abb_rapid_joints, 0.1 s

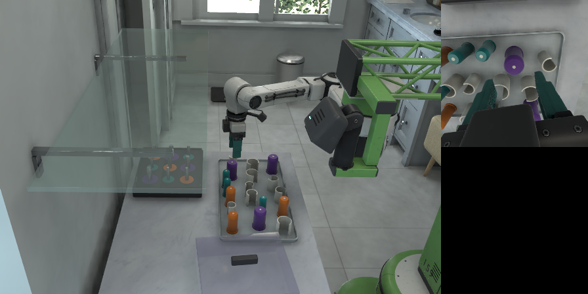R joints 98 87 -88 129 89 -94 23, 650 -290 126, 0 1 -100, 13 -99 -1, 59. Torso joints 288. Base. Camera 744 995 929, -3 -85 -53, -100 2 3
MoveAbsJ [98.0,86.7,-87.6,128.9,89.3,-93.7,23.1], vmax, fine, tool0;
g_MoveTo 59.0;
Set_torso [287.8];
Set_base [0.0,0.0,0.0];

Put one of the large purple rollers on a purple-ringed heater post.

MoveAbsJ [97.2,85.7,-89.2,128.2,87.2,-93.0,22.5], vmax, fine, tool0;
g_MoveTo 50.0;
Set_base [-0.1,0.0,0.0];
